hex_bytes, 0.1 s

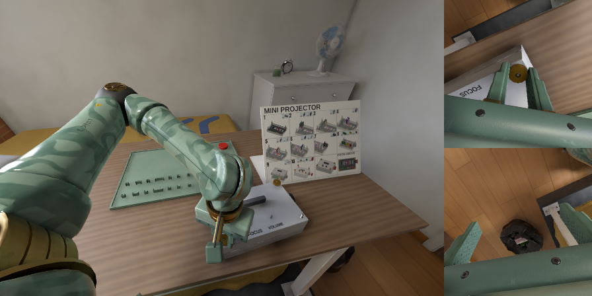R 528 303 -109, 0 100 0, -100 0 3, 110. L 5 401 190, 0 100 0, -91 0 40, 24. Base. Head 36 35. Camera 1283, 0 58 82, 100 0 0

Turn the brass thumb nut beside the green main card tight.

800800800800800800000800800800800800800FFB800800800800800
